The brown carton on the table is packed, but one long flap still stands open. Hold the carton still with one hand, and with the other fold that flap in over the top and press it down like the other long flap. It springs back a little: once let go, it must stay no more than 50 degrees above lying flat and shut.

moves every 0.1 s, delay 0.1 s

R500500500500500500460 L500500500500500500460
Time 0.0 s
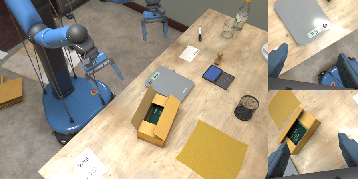C551 R478693408550577461415533458094e392683476 L527706496509590458402501480094e461684562

R501501501500500500460 L501500497500503498460
R503502501501499501460 L502501493501508495460
R505505502 L503502487501512492500
R507507502501499501460 L505503482501514491460
R508508502501499502460 L505504480501515490470
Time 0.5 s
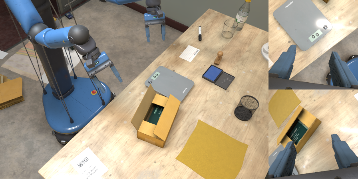C551 R480696409549579462415533458055e394683475 L528707490512590458401512497050e462682560

R508507502501499501460 L506504481501515490500
R508506502501498501460 L506503481501515490500
R508506502501498501471 L505503480502515490500
R508507502501499501500 L505503480502514490500
R508508503502499502500 L505503480501514490500
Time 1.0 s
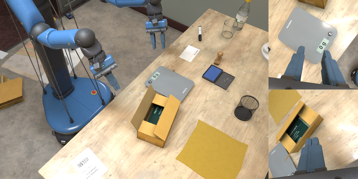C551 R485700410548581465416531456000e397681474 L531710479517589457408530526034e464680555

R508507502 L505504481502514490500
R508507502501498501500 L505504481502514490500
R507507502501498501500 L505503480502514490500
R507507502501499502500 L506503480502514489500
R508507502501499502500 L505503480502514489500
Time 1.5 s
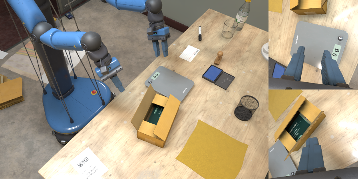C551 R489704411546583469416530455000e400679473 L535712468522586455426545551034e466676549

R508507503501499501500 L505503481502514490500
R508507503501498501500 L505503481503514490500
R508507502501498501500 L505504480503514490500
R508507502501499501500 L506503480503514489500
R507507502501499502500 L506503481503513489500
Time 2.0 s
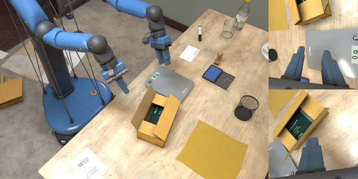C551 R494708412545585472416529453000e403677472 L538714456526584453453554570034e468672542

R507507502501499502500 L505503481503513490500
R508507502501499501500 L505503480503513490500
R508507502501499501500 L505503480503513489500
R508507503501498502500 L505503481503513489500
R507506503 L505503482503512490500
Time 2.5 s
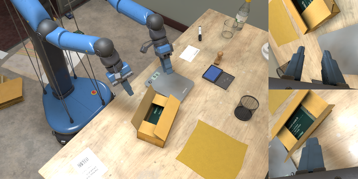C551 R498713413543587475417527452000e407675471 L541716445531581451484555582034e471665535

R507505502501499501500 L505502483503512490500
R505505501 L504502486503511491500
R504504501501500501500 L502502489503509492500
R502502501501500501500 L501500494502506494500
L500499498
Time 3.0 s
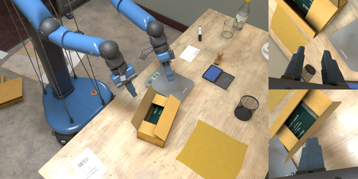C551 R501715414541588476417526451000e410673470 L543718438534579449509551585034e473659530

L500499500
hold
L500500501500500500500
hold
L500499500
Re501503500 Le500505501
hold
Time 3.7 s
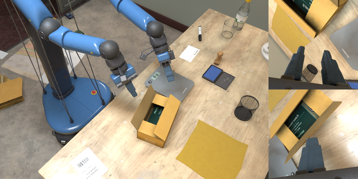C551 R501715414541588477417526451000e410673470 L543717438534579449509551585034e473660530

Re501507499 Le499509501
Re501508499 Le499512501
R500499500e502510499 Le499513501
Re502509499 Le499512501
Re502511499 L500499500e499514501
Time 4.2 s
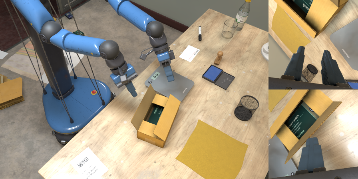C551 R501715414541588477417526451000e410678470 L543717438534579449509551585034e473666530

Re502512498 Le500515501
Re503513498 Le500516500
Re503514498 Le500517500
Re504514498 Le500518500
Re504515498 Le501518499
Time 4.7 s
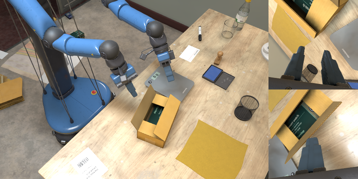C551 R501715414541588477417526451000e412685469 L543717438534579449509551585034e472675530

R500499501e504515497 Le501518499
Re505515497 Le501518499
Re505515497 Le502517498
Re505514496 Le502517498
Re505514496 Le502516498
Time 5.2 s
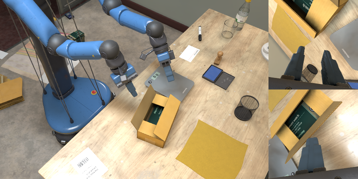C551 R501715414541588477417526451000e414694467 L543717438534579449509551585034e473685529

Re506514496 Le502516498
Re506514496 Le502516497
Re506513496 Le503516497
Re506513496 Le503515497
Re506513496 Le503515497
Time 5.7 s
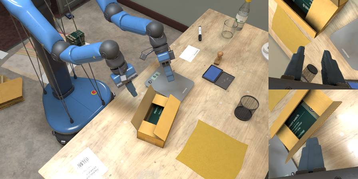C551 R501715414541588477417526451000e418702465 L543717438534579449509551585034e475694528

Re506512496 Le503514497
Re506511496 Le503513497
R500500500e506511496 Le503513496
Re506511496 Le503513496
Re506511496 Le503513496
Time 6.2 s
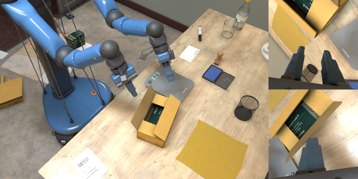C551 R501715414541588477417526451000e421709463 L543717438534579449509551585034e476701526

Re507510496 Le503512496
Re506510496 Le503512496
Re506510496 L500500500e503512496
Re506509496 Le503511496
R500500500e505507497 Le503509497
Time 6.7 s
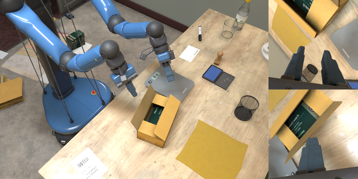C551 R501715414541588477417526451000e425714461 L543718438534579449509551585034e478708523

Re504505497 Le502506498
Re503505498 Le502506498
hold
Re502503499 Le501504499
L500500500
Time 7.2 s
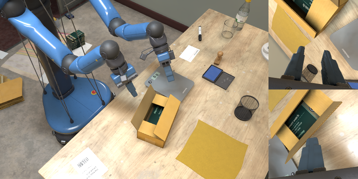C551 R501715414541588477417526451000e427716459 L543717438534579449509551585034e479710522

Re501503499 Le501504499
R500500500
hold
hold
hold
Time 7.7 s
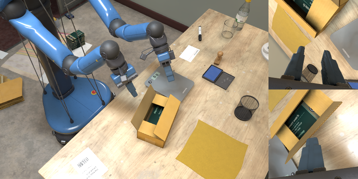C551 R501715414541588477417526451000e427717459 L543717438534579449509551585034e479711522

R497508502501500501500 L506512492501500500500
R495517503501500503500 L512523482502501501500
R495525503502500503500 L513530477503501501500
R496529503502499503500 L512534476503501501500
R497529502502499504500 L508534481502501501500
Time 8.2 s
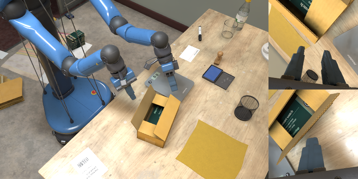C551 R499725415538590479416524451000e424722461 L548730429532582452509548587034e481702518

R500528501502500504500 L503529487502501501500
R503523500502500503500 L499523491
R506517499501500503500 L498516494
R504509498501500502500 L498510498
R502503499 L499504499
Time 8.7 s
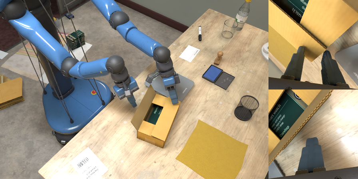C551 R501736415532593482415520452000e424723462 L549741424531583453510546588034e482695515

hold
hold
R506496497 L499501500500500500497
R513491493 L499502500
R519485491
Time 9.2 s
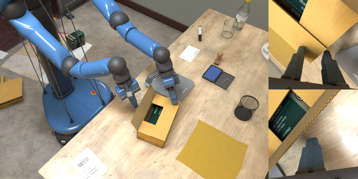C551 R504735413532593482415520452000e426719460 L549741424532582453510546588034e482695515

R523483490
R526488489
R527496488 L500502499
R526506488
R525514489
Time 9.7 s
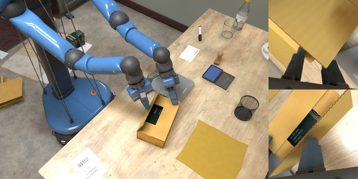C551 R518731407532593482415520452000e434702456 L549741424531582453510546588034e482694515

R519517492
R511517495
R505514497
R503510498
hold
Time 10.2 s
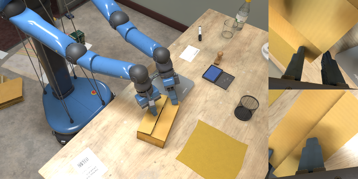C551 R524739405532593482415520452000e437694455 L549741424531582453510547588034e482694515

hold
hold
R500496499
R500490499 L500501500
R499484500499500499500 L500497501
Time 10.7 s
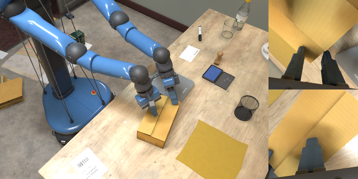C551 R524737405532593482415520452000e437694455 L549741424531583453510546588034e482694515

R497478502498500498540 L500492503501500501500
R491472506498500497540 L501484505502500501500
R483467510498500496540 L500476509503499501540
R477469514498500496540 L495467514504499502540
R473473516498500497540 L490462518505499502540
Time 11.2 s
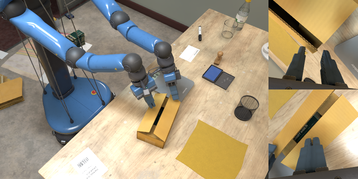C551 R517722408538590478416524451017e434705457 L548731428530585457508543590031e482695516

R473479516499500497540 L486465519505500502540
R475483515499500497540 L482471517505500502540
R480488511499500498540 L483479514505500502540
R485492508499500498533 L486486510504501502534
R492496505499500499500 L492493506
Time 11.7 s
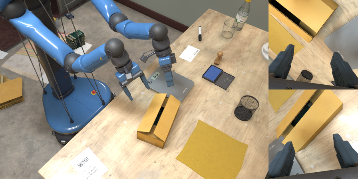C551 R505713416543587476417527451089e429715460 L540717436527590464507535593076e481698516

hold
hold
R500500500
hold
hold
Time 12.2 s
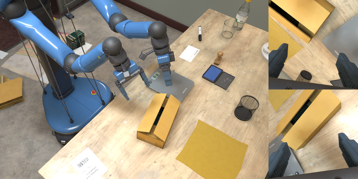C551 R504713416543587476417527450093e429716460 L539716437526590465507535594093e481698516

hold
hold
hold
hold
hold
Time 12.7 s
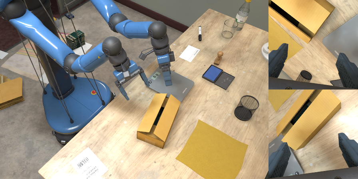C551 R504713416543587476417527450093e429716460 L539716437526590465507535594093e481698516

hold
hold
hold
hold
hold
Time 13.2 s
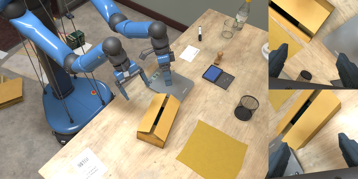C551 R504713416543587476417527450093e429716460 L539716437526590465507535594093e481698516

done
